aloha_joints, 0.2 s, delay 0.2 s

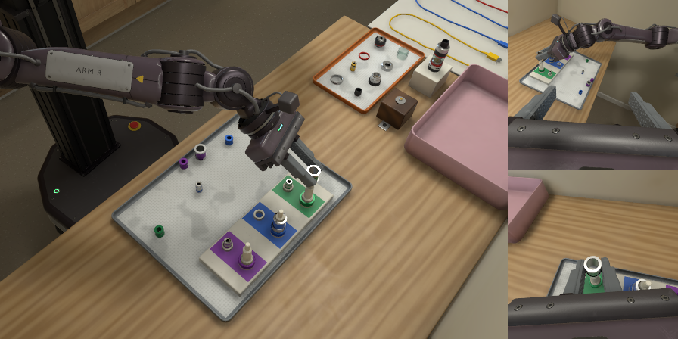R joints 52 16 -52 61 -21 -40 -119, 770 -70 115, 76 15 -64, 20 -98 0, 23. L joints 71 64 -59 90 -65 44 -124, 535 185 316, 7 -89 -45, -96 -18 21, 110. Torso joints 811. Camera 952 -529 790, -32 49 -81, 81 59 4
[1.231, 1.112, -1.035, 1.571, -1.140, 0.776, -2.158, 1.00, 0.901, 0.282, -0.907, 1.063, -0.372, -0.693, -2.073, 0.21, 0.811]

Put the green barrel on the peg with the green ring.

[1.231, 1.112, -1.036, 1.569, -1.141, 0.777, -2.160, 1.00, 0.894, 0.268, -0.937, 1.016, -0.329, -0.654, -2.086, 0.18, 0.811]
